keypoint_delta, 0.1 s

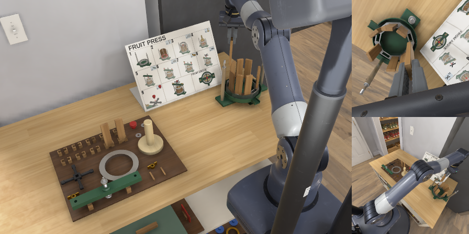R 200 757 1262, 1 100 1, -99 0 15, 9. Base. Camera 1041, -3 68 73, 100 4 0

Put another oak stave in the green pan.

R499507500492500500510500498 B500500500
